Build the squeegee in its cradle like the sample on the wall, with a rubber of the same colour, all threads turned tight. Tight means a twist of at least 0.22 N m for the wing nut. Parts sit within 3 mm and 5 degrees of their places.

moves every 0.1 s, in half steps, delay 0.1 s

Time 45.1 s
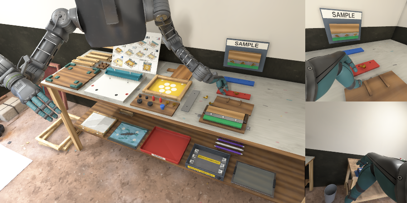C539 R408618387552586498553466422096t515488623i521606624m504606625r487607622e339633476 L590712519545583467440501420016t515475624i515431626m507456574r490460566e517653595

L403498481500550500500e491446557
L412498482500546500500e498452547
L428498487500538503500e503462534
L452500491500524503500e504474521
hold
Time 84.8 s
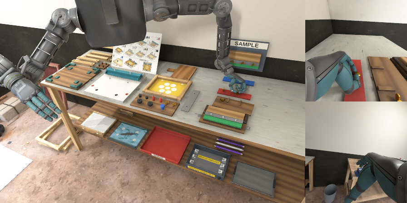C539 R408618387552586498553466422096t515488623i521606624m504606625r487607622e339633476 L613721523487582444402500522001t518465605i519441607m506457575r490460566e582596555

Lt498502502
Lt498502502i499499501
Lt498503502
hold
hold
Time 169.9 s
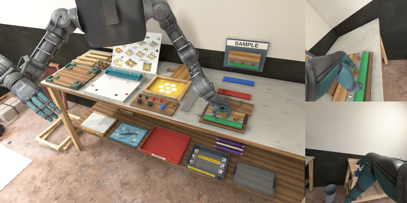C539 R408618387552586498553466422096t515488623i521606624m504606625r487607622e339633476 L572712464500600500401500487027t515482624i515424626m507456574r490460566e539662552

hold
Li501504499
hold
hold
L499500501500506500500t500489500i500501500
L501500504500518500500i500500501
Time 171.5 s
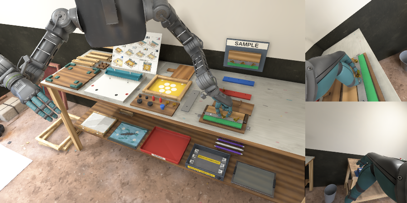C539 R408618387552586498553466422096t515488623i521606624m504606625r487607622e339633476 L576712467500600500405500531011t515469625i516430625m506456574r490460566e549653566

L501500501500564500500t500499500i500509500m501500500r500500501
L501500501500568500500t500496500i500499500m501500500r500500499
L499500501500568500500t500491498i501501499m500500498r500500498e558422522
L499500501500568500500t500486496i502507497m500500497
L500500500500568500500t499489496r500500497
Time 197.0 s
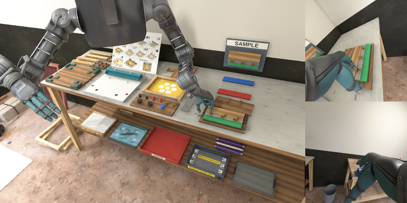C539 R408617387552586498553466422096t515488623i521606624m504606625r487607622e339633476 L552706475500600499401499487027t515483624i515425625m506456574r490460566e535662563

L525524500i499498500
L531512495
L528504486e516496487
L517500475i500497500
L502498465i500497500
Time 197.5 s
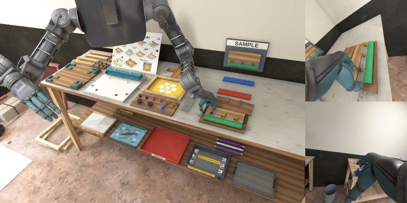C539 R408618388551586498553466422096t515488623i521606624m504606625r487607622e339633476 L557711477499600500401499487027t515482624i515426625m506456574r490460566e536661565

L486498463i501497501
L471500470
L465496479
L472484491i501504500
L484470504i501507500
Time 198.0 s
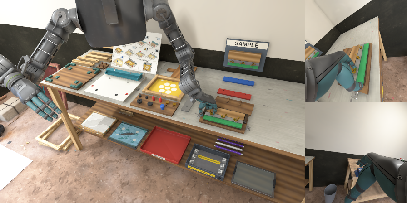C539 R408618387551586498553466422096t515488623i521606624m504606625r487607622e339633476 L554711470500600500401500486031t515482624i515417626m506456574r490460566e535663558

L494474531i501509499
L497492554i500508499
L502518548i500502499e505488545
L513530521i499499500
L525524500i499498500
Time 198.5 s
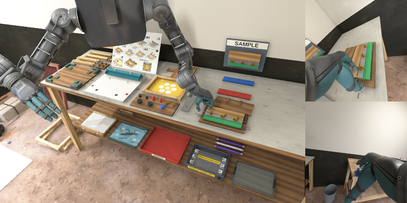C539 R408618388551586498553466422096t515488623i521606624m504606625r487607622e339633476 L552708477499600499401499487026t515483624i516426625m506456574r490460566e535662565

L531510495
L527504487i500497500
L519500476i500496501
L502500465
L486500463i501497501
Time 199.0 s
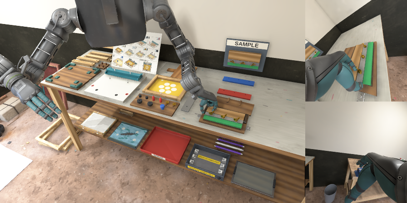C539 R408618388551586498553466422096t515488623i521606624m504606625r487607622e339633476 L558711475500600500401499487027t515482624i515425625m506456574r490460566e536661563

L472500472
L465496479
L472482488
L484470498i501507499e506498497
L494474503i500508499
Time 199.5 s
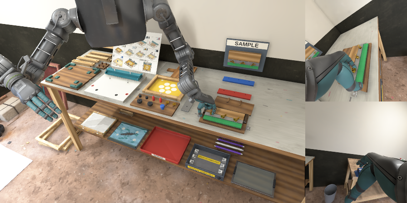C539 R408618387551586498553466422096t515488623i521606624m504606625r487607622e339633476 L553710469500600499401500487031t515482624i515417626m506456574r490460566e534664557

Li500507499
Li500501500
L500500500
hold
hold
L498500530
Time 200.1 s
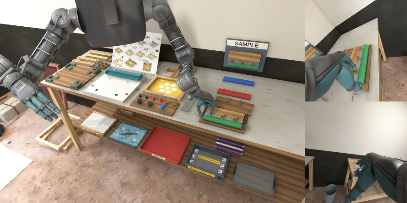C539 R408617387551586498553466422096t515488623i521606624m504606625r487607622e339633476 L553706470500600499401499487027t515482624i515425625m506456574r490460566e535663557

L498504555501500499500
L504520550
L511530520
L525524497
L533510496
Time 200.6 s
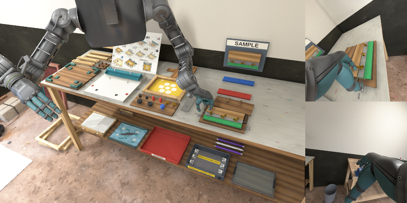C539 R408618387552586498553466422096t515488623i521606624m504606625r487607622e339633476 L553710477500600500401500487027t515482624i515425625m506456574r490460566e535662565

L531504489i499497500e517496489
L517500475i499496500
L502500465
L486500463i500497501
L472500472i501499501
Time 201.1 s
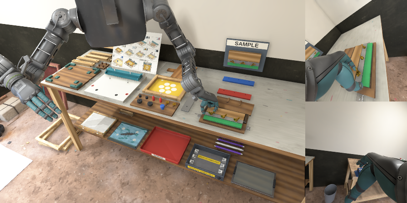C539 R408618387551586498553466422096t515488623i521606624m504606625r487607622e339633476 L558711474500600500401500486028t515482624i514423625m506456574r490460566e537662561

L463496480
L470484490i502504500
L486470503i502507500
L494474531i501509499
L495492555i500508499
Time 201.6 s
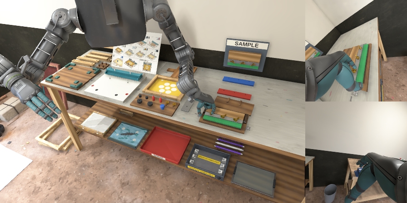C539 R408617387551586498553466422096t515488623i521606624m504606625r487607622e339633476 L553708469500600500401500487030t515482624i515419626m506456574r490460566e535663557

L502518548i499502499e505486548
L513530521i499499500
L525524500
L531512495
L530504487i500497500
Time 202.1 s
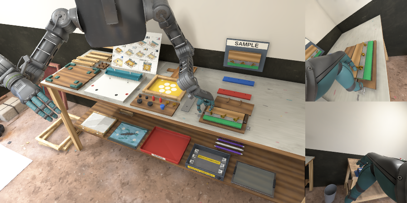C539 R408617387552586498553466422096t515488623i521606624m504606625r487607622e339633476 L555711477500600500401500487026t515482624i515427625m506456574r490460566e536661565

L519500476
L500498466i501497500
L486498463i501497501
L471500470
L465498479
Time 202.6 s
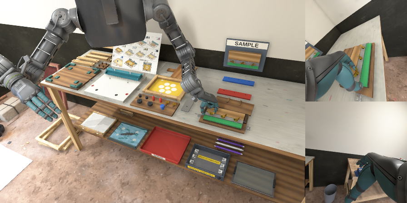C539 R408618387551586498553466422096t515488623i521606624m504606625r487607622e339633476 L558711472500600500401500486029t515482624i514421625m506456574r490460566e536662560

L472484491i501504500
L486470503i501507500
L494474531i501508499e511490531
L497492554i500507499e511486554
L502516548i500501499
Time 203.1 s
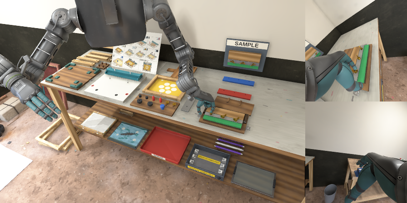C539 R408617387551586498553466422096t515488623i521606624m504606625r487607622e339633476 L553707471500600500401500487028t515482624i516423626m506456574r490460566e535663559

L510532521i499499500
L524526499
L534512495
L531502489
L519500476i500496501
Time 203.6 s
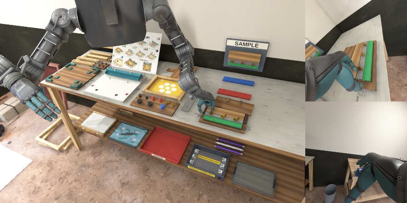C539 R408617387551586498553466422096t515488623i521606624m504606625r487607622e339633476 L555711477500600500401500487026t515482624i515427625m506456574r490460566e536661565

L499498465
L486498463
L472500472i501499500
L465498479
L472484488i502504499e499502490
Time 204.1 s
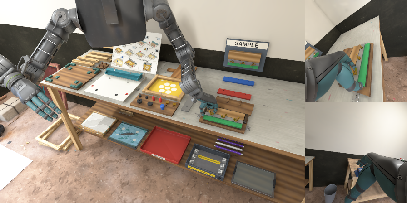C539 R408618387551586498553466422096t515488623i521606624m504606625r487607622e339633476 L556711471500600500401500486030t515482624i514419626m506456574r490460566e535663558

L486468503i501507499
L496474532i501508499
L497492557i500505500
L502518548i500501500
L511530520
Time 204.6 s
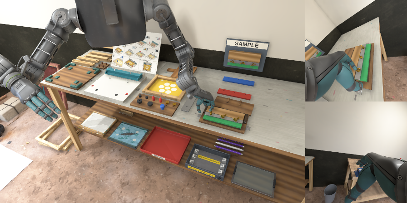C539 R408617387552586498553466422096t515488623i521606624m504606625r487607622e339633476 L552707475500600500401500487027t515482624i516425625m506456574r490460566e535662563

L524526499i499499500
L533512496
L530504487i500497501
L519500476i500496501e513500476
L500498463
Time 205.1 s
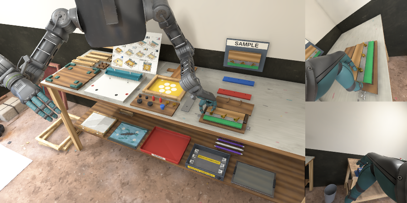C539 R408618388552586498553466422096t515488623i521606624m504606625r487607622e339633476 L558712477500600500401500487027t515482624i515426625m506456574r490460566e536661565

L486498463
L471500470
L465498479i501501500
L473484490i501504500
L486468497i502507500
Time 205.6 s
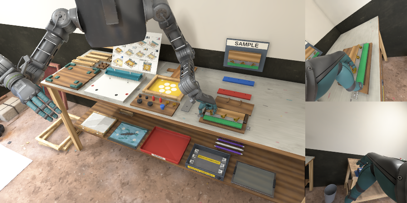C539 R408618387551586498553466422096t515488623i521606624m504606625r487607622e339633476 L555711470500600500401500486031t515482624i514417626m506456574r490460566e535663557

L494472503i501508499
Li501507499
Li499501500
Li499499500
hold
L500500517i500499500
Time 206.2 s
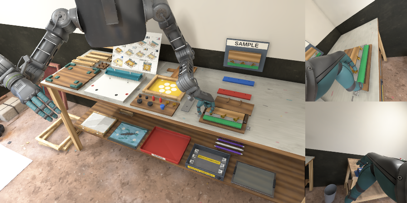C539 R408617387551586498553466422096t515488623i521606624m504606625r487607622e339633476 L553707469500600500401500487027t515482624i515425625m506456574r490460566e535663557

L500502545500502500500
L501512555e507486555
L507528535e505490537
L518528507e506494511
L527518496
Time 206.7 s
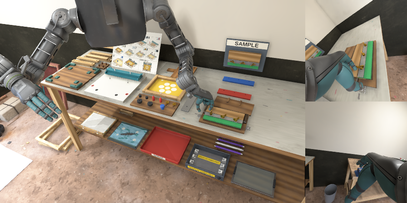C539 R408618388552586498553466422096t515488623i521606624m504606625r487607622e339633476 L553710478500600500401500488027t515482624i515424625m506456574r490460566e536661566

L530506493
L524502485
L510500473i500498500
L499500467i500497500
L493498473
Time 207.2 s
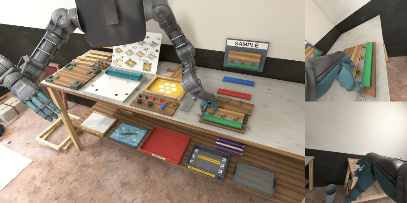C539 R408618387551586498553466422096t515488623i521606624m504606625r487607622e339633476 L558712474500600500401500487027t515482624i515424625m506456574r490460566e537661563

L494498486
L497500494
Li501502500
Li501503500
Li502504500
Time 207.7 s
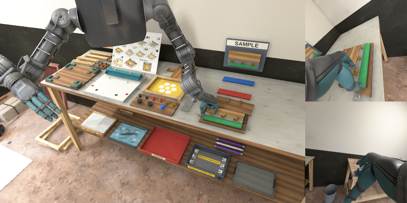C539 R408618387551586498553466422096t515488623i521606624m504606625r487607622e339633476 L558712472500600500401500487029t515482624i514421625m506456574r490460566e536662560

hold
hold
Li501504500
hold
Li501504500
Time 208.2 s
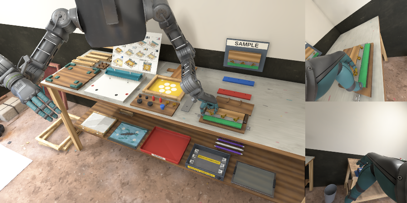C539 R408618387552586498553466422096t515488623i521606624m504606625r487607622e339633476 L558712472500600500401500487028t515482624i515423625m506456574r490460566e536662560

hold
L500500500500502500500t500493500i500501500
L501500501500508500500t500489500i499500500
L503500506500514500500t500489500
L506500509500518500500t500490500
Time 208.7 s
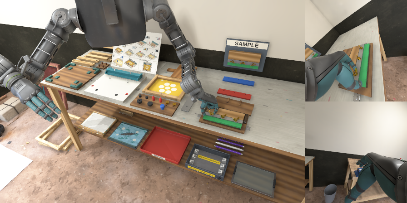C539 R408617387551586498553466422096t515488623i521606624m504606625r487607622e339633476 L558712472500600500400500491021t515475624i515423626m506456574r490460566e537662561

L507500507500518500500t501500499i501506499m500500499
L510500507500518500500t500496499i501511499m500500497r500500498
L508500506500518500500t500498500i500506500m499500500r500500501
L508498506500520500500t500499501i500510501m500500501r500500501e525480523
L507498504500520500500t500499501i500509501r500500501e525478520
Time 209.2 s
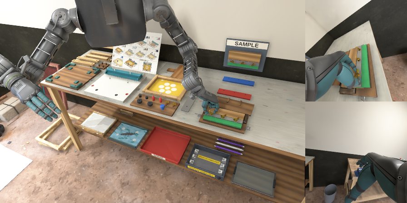C539 R408617387552586498553466422096t515488623i521606624m504606625r487607622e339633476 L560712474500600500400500505010t515469624i515431625m506456572r490460565e541658566

L510500504500518500500t500499500i500505500
L510500504500522500500t500498500i500504499
L506500503500536500500
L503500503500552500500
L501500501500560500500i500501500e553438537
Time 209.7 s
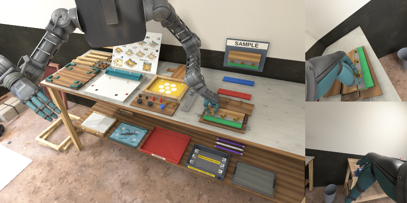C539 R408617387551586498553466422096t515488623i521606624m504606625r487607622e339633476 L562711475500600500405500531005t516468625i515439625m506456574r490460566e547652572

L500500500500562500500t499496499i501504499
L500500500500564500500t499491497i501508497m500500497r500500497
L499500501500564500500t499488496i502511496e556424517
L499500501500564500500t499493498i501507498m500500497r500500497
L499500501499562501500t499498499i501504499m500500497r500500497
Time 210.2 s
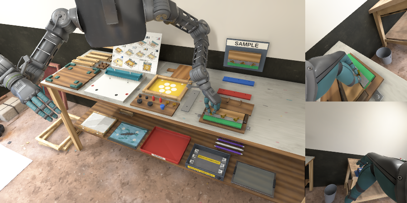C539 R408618387552586498553466422096t515488623i521606624m504606625r487607622e339633476 L562712475500600500431500572000t516464623i516441624m507456572r490460564e561636579

L499500501499562501500t499501501i500502500m500500497r500500497e557414483
L499502501500562500500t499501500m500500497
L499502501500562500500t499500500i501504499m500500497r500499498
L497502503500556500500t498501500i500502499
L496502501501536501500
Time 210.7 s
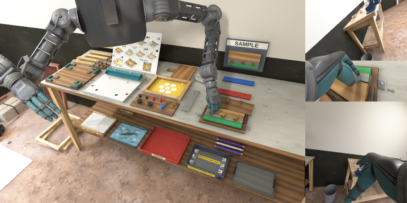C539 R408617387552586498553466422096t515488623i521606624m504606625r487607622e339633476 L562711475500600500483500599000t516463623i516441625m507456567r490459560e575614573

hold
Li500504499m500500501r500500501
Lt499498499i501506498m499500500r499500500
Lt499496499i501508498m500500499r500499499
L497504500499512501500t499495499m500500497r500499498
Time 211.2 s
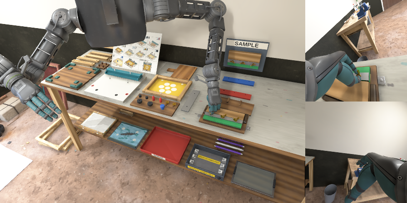C539 R408617387552586498553466422096t515488623i521606624m504606625r487607622e339633476 L562711475500600500494500600001t516464623i516440625m506456567r490459560e578607568

L497504500500532500500t499496499r500499497e517460458
L499506501500540500500m500499497e519454451
L497506500501532501500e512472460
L497506503501522501500i501506498
L497504503500520500500r500499499
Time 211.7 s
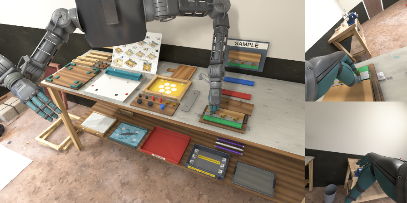C539 R408618387552586498553466422096t515488623i521606624m504606625r487607622e339633476 L563711474500600500518500598001t517464624i516442624m507455563r490457556e581600560

L496504504500520500500
L496504504500520500500
L496504504501520501500
L497504503501520501500
L497504503501522501500i501504499
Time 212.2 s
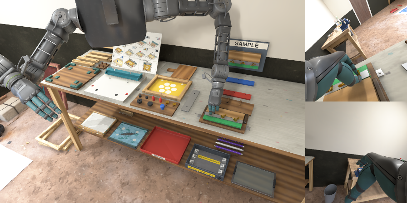C539 R408617387552586498553466422096t515488623i521606624m504606625r487607622e339633476 L563711474500600499534501594001t519464624i516442624m507455563r490456556e582598558

L496504504500522500500t497495499m500501501r500501501e497514506
L496502504500526500500
L497502503501536499500e490542521
L497504503501546501500i501505499m500500501r500501502
L496504501501554501500t495494498i501506498r500500501
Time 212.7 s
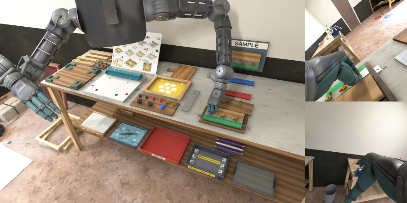C539 R408618387552586498553466422096t515488623i521606624m504606625r487607622e339633476 L563711474501600500555500584001t521464624i516441625m507456564r490457557e581603559

L494502503501556501500
L494504503500556500500t494494498i501508498m500500499r500499499
L494504503501556501500
L494504503501556501500
L494504503503556500500
